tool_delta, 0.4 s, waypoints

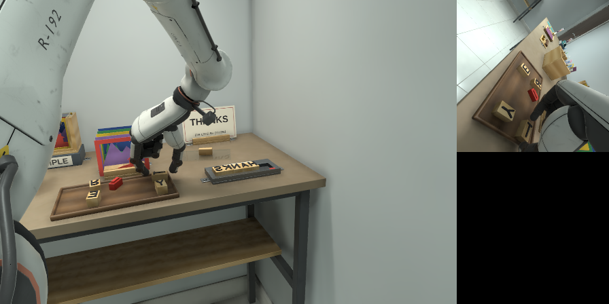R -191 286 761, -7 93 36, -98 -1 -18, 29, tips 21 31 176, 21 102 178, 9 62 105, -14 57 93, -31 56 84. Camera 1125, -1 31 95, 100 4 0

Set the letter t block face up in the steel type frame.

R502500506500500500488t500509501i500491500m500500500r500500500l501500499
